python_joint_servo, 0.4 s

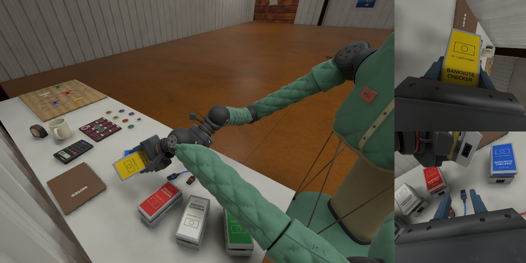R joints 42 24 -43 110 -155 68 30, 865 -3 901, 74 39 -54, 44 -90 -5, 45. L joints 69 29 -68 88 -145 55 114, 1023 40 928, 78 -27 -56, 39 -49 78, 70. Torso joints 596. Camera 841 543 1409, -5 -80 -59, -100 9 -3
right.servo_j([0.739, 0.415, -0.746, 1.915, -2.700, 1.194, 0.519])
right.gripper.move(0.045)
left.servo_j([1.198, 0.508, -1.191, 1.542, -2.531, 0.958, 1.990])
left.gripper.move(0.070)
torso.move(0.596)

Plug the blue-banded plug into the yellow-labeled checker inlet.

right.servo_j([0.755, 0.386, -0.795, 1.832, -2.743, 1.190, 0.514])
left.servo_j([1.163, 0.516, -1.144, 1.559, -2.543, 0.892, 2.041])
left.gripper.move(0.060)
